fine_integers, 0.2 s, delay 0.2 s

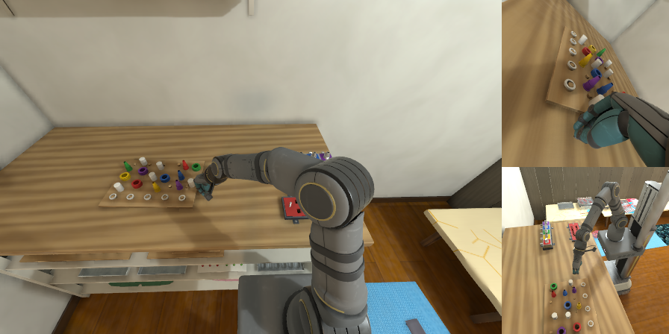R 436 313 25, 0 0 -100, 57 82 0, 0, tips 13 36 104, 20 44 105, 5 43 105. Base. Camera 20 157 584, 70 -2 -72, -3 -100 0
43607,31307,2490,-9307,-29982,-6,0,1284,3627,10371,1960,4358,10483,502,4310,10459,0,0,0

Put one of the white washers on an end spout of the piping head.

43601,31287,6377,-9306,-29983,-6,3153,1300,1677,10448,2033,6156,10508,510,6087,10559,12,-8,1
